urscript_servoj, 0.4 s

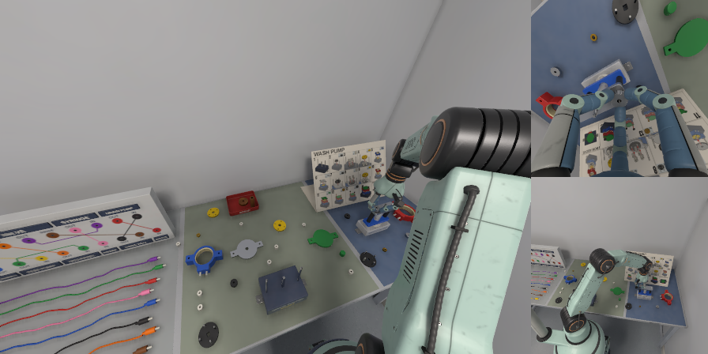R joints 47 29 92 6 55 -81, 353 -388 156, -1 1 -100, 87 50 0, 20, tips 0 -18 146, 16 7 146, -15 10 146. Torso joints 289. Base. Camera 52 183 700, 73 -24 -64, -32 -95 0
servoj([0.8265, 0.4980, 1.6079, 0.1076, 0.9637, -1.4080])
rq_move(220)
set_thumb([0.000, -0.018, 0.146])
set_index([0.016, 0.007, 0.146])
set_middle([-0.015, 0.010, 0.146])
set_torso([0.289])
set_base([0.000, 0.000, 0.0000])

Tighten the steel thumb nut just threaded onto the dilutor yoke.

servoj([0.8266, 0.4972, 1.6096, 0.1078, 0.9621, -0.5105])
rq_move(247)
set_thumb([0.000, -0.009, 0.143])
set_index([0.004, 0.003, 0.141])
set_middle([-0.004, 0.002, 0.140])
